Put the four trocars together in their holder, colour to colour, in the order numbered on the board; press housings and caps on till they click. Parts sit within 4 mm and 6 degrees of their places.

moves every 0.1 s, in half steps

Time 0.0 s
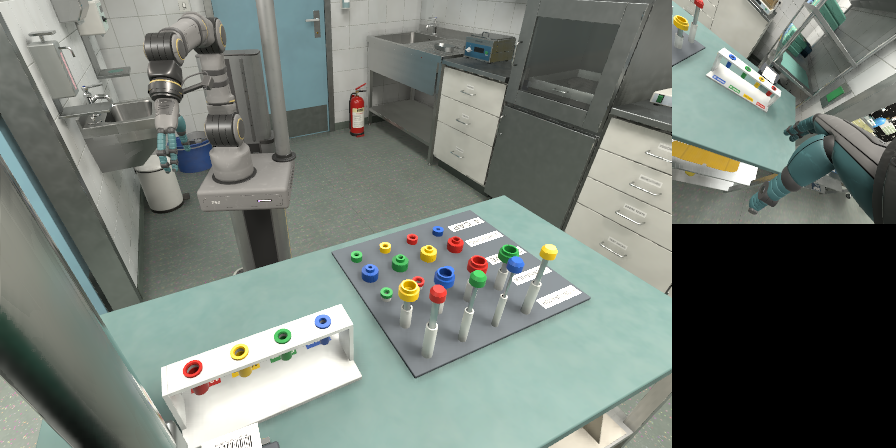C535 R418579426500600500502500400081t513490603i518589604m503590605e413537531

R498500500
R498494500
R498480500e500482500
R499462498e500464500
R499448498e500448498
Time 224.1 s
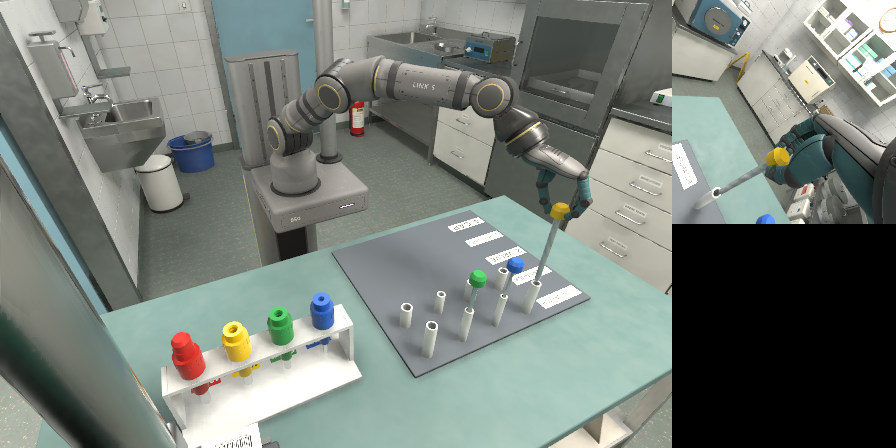C535 R592583376515598484567478429020t513522604i518555605m503554605e503551447

R386418513500514500500t500510497i500494498
R368436503500518500500
R363448486500522500500m500495498
R364456468502524501500i499495499
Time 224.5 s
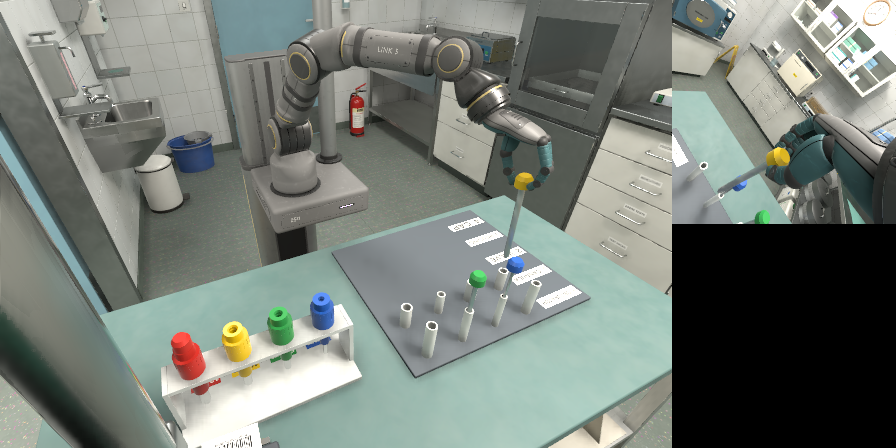C535 R572571376514597483560478423020t512522604i518555605m504554605e488537454

R366460454502526501500
R369464442500528503500
R370468435499530502500t500509498i500496499m500496499
R370470431500530500500
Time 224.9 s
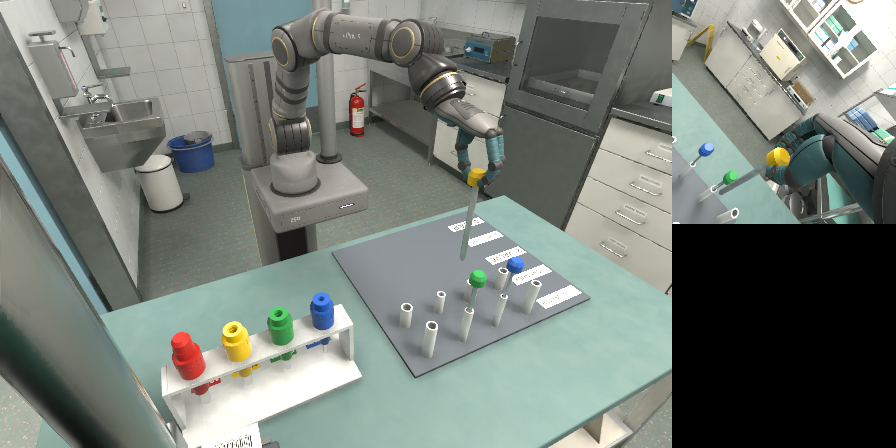C535 R550565368511598481547478415020t512522604i518555605m503554605e481533458

R370474431500530500500
R369474432500530500500t500507499m500497499
R369476437500530500500
R365478441500530500500
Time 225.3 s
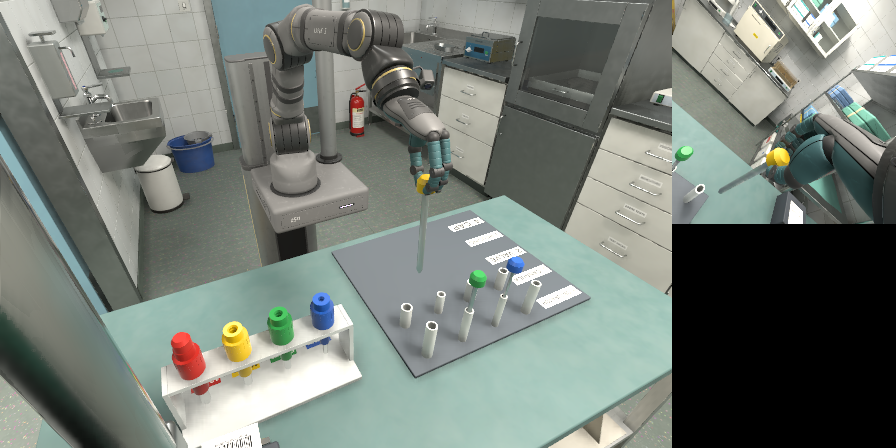C535 R529561357508598479532478408020t512522604i518555605m503554606e477533458

R362480449500530500500i499497499
R360484455499532502500
R357486463499532502500
R357488470499530502500
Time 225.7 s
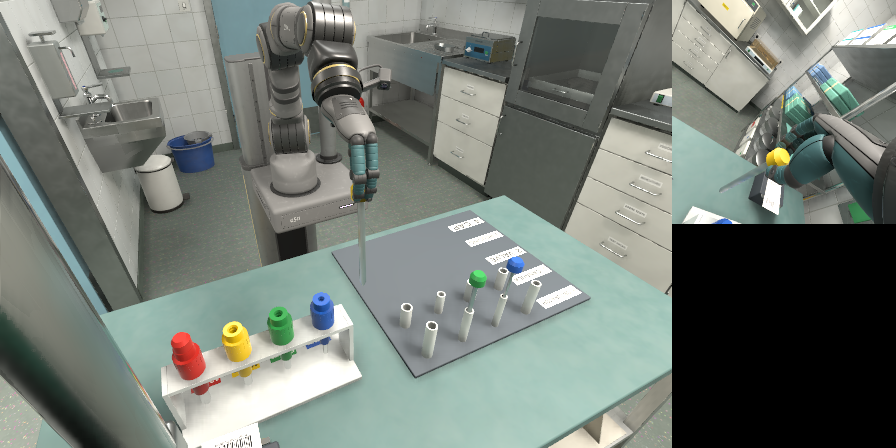C535 R506558349504598478515478404020t512522605i517555605m503554606e473532457

R355492476500530500500
R355498481502530501500
R358508483502530501500
R365520483500530500500
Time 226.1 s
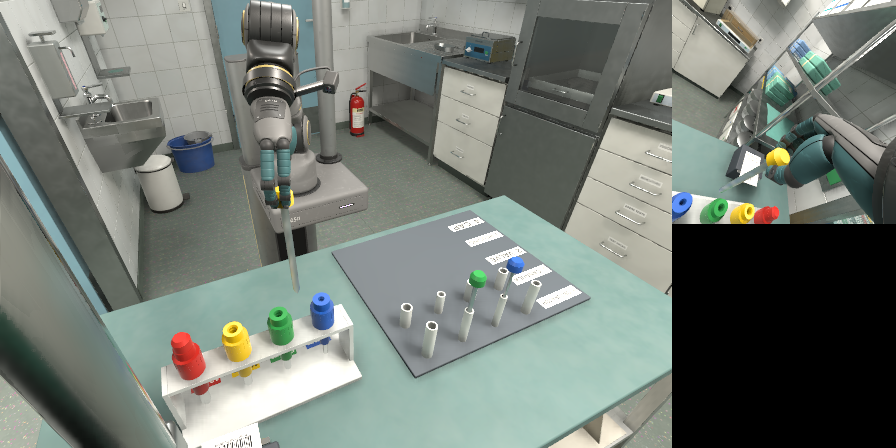C535 R481557345500598478498478402020t512522605i517555605m503554606e469532457

R389534488500524500500
R421546491500518500500
R456542496
R480528498
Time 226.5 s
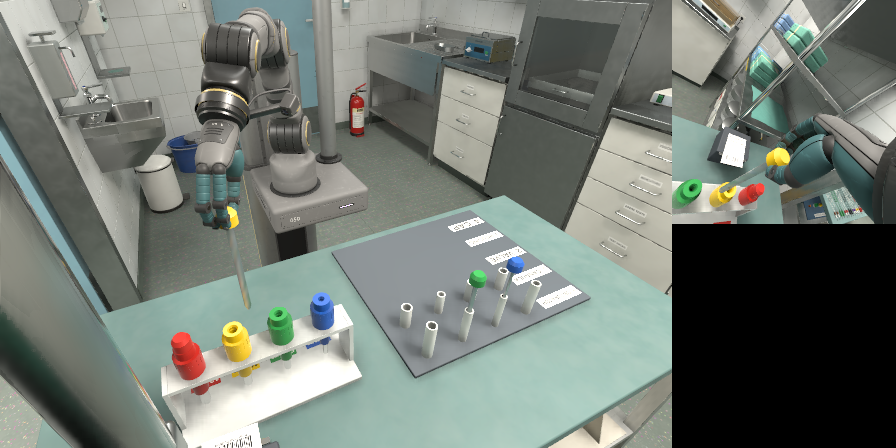C535 R466564343497598479487478403020t512522605i517555605m503554606e467532457

hold
hold
hold
hold
